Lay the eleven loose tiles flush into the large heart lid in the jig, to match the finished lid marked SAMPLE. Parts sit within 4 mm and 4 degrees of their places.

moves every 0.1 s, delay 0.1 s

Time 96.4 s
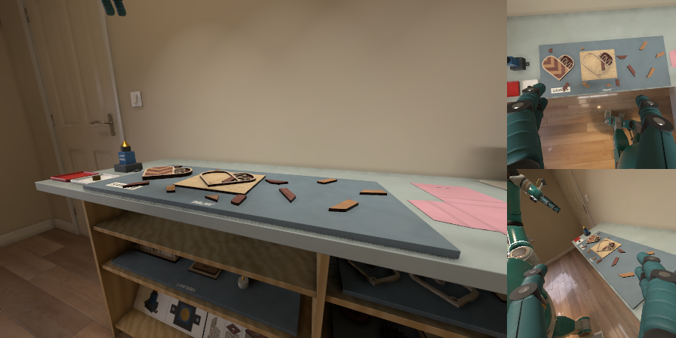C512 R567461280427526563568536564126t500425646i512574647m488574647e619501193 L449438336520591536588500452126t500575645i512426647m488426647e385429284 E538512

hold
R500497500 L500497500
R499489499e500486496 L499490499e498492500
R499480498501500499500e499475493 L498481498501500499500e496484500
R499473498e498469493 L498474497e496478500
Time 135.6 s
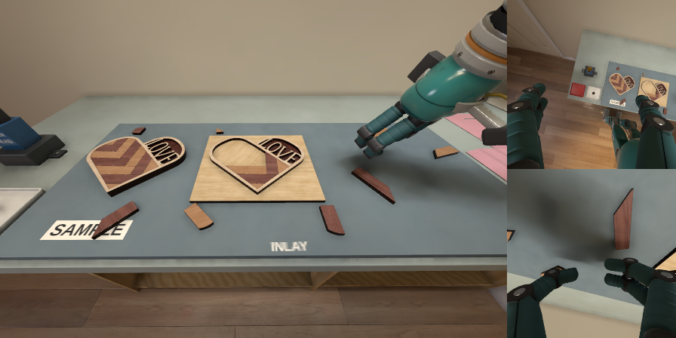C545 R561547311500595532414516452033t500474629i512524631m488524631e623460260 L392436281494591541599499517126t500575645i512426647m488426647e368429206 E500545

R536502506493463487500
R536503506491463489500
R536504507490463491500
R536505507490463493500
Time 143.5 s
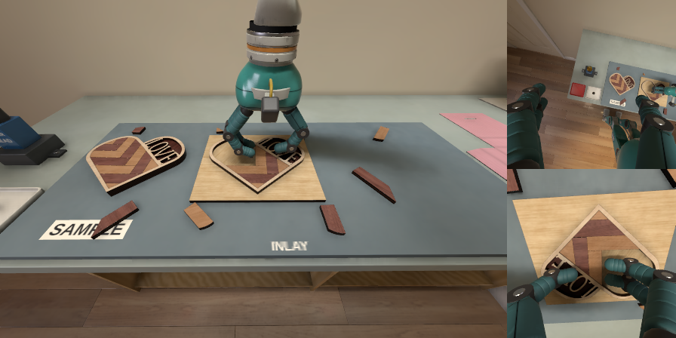C545 R508549309498600504400498497035t500473629i512525631m488525631e583477285 L392436281494591541599499516126t500575645i512426647m488426647e368429206 E500545

R549493483518485503500
R554498482513483500500e558485471
R555503482502482495500
R553507484492482491500
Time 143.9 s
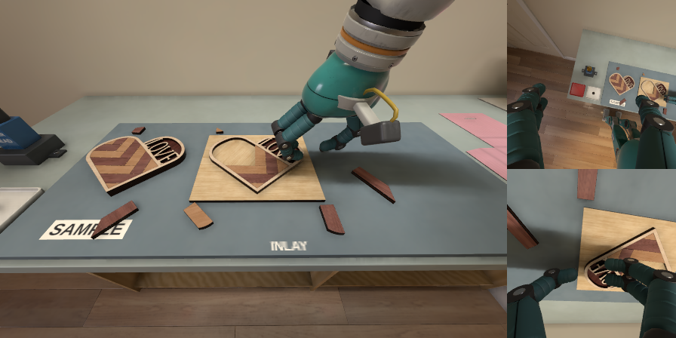C545 R530546303492597524404499473035t500473629i512525631m488525631e608471274 L392435281494591541599499516126t500575645i512426647m488426647e368429206 E500545

R546512487485484491500
R537514491483487494500
R525514494488491497500
R513513497495496499500
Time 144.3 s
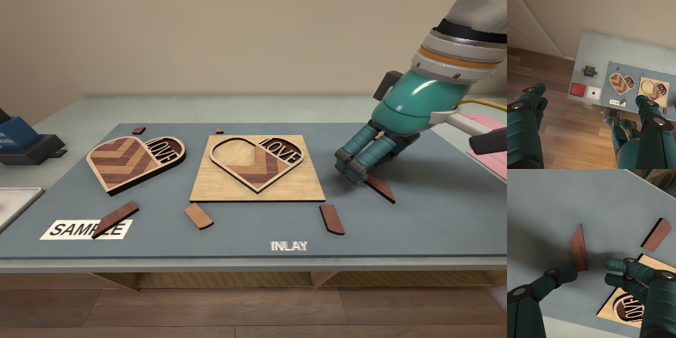C545 R549551297499600503412501452035t500473629i512525631m488525631e615468268 L392436282494591541599499516126t500575645i512426647m488426647e368429206 E500545

R506508498498499499500
hold
hold
hold
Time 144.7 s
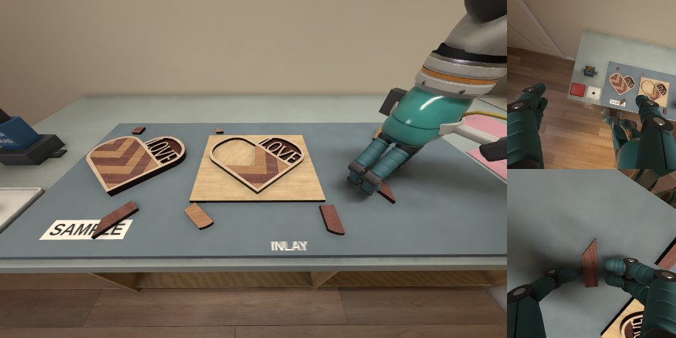C545 R551554296500600500413500450035t500473629i512525631m488525631e615469268 L392436281494591541599499517126t500575645i512426647m488426647e368429206 E500545

R500504501t500507500i500494499m500494499
R500507501
R500505500
Ri500495500m500495500
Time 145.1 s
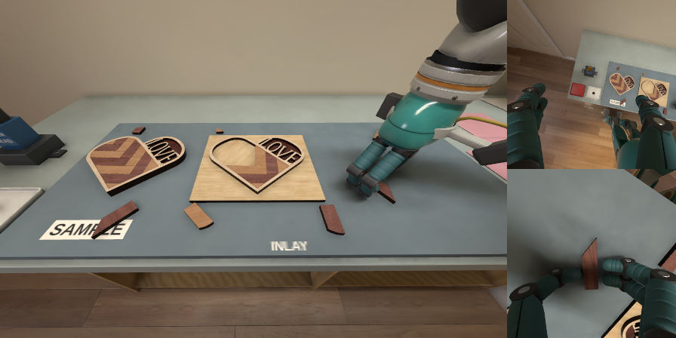C545 R551556296500600500413500450023t500479629i512520630m488520630e615470268 L392436281494591541599499517126t500575645i512426647m488426647e368429206 E500545

Rt500501500i500495500m500495500
Rt500502500i500495500m500495500
Rt500503500i500495500m500495500
Rt500504500i500495500m500495500
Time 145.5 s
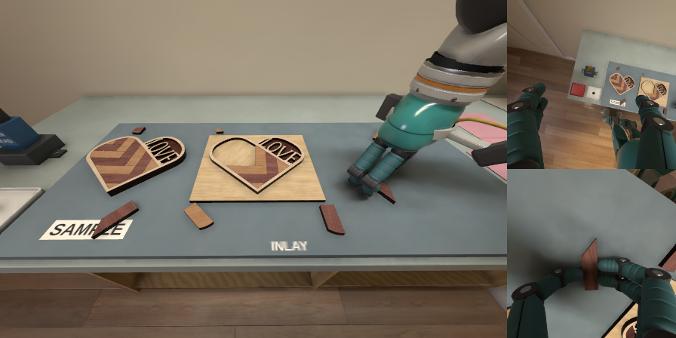C545 R551556296500600500413500450016t500481630i512514630m488515630e615470268 L392436281494591541599499517126t500575645i512426647m488426647e368429206 E500545

Rt500504500i500495500m500495500
Rt500501499i500499499m500499499
R500497500t500503497i500498498m500498498
R499494500
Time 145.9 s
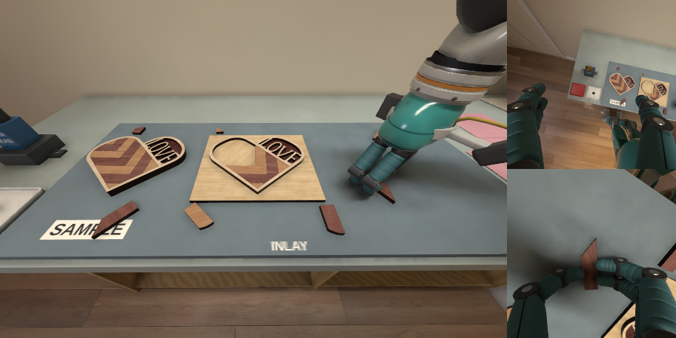C545 R551555296500600500413500450015t500482630i512513631m488513631e615470268 L392436281494591541599499517126t500575645i512426647m488426647e368429206 E500545

R495488501501503500500t500505498i500496499m500496499
R489484502502508501500
R481484503505516502500
R474487504509524504500
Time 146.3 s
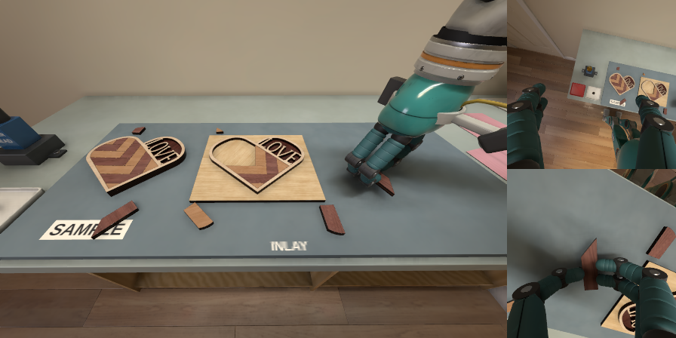C545 R546549297499600504407501462014t500482630i512513631m488513631e614468269 L392436281494591541599499517126t500575645i512426647m488426647e368429206 E500545

R470491505512530507500
R469493505513533509500e489510508
R468494505511534512500
R468495506508534514500
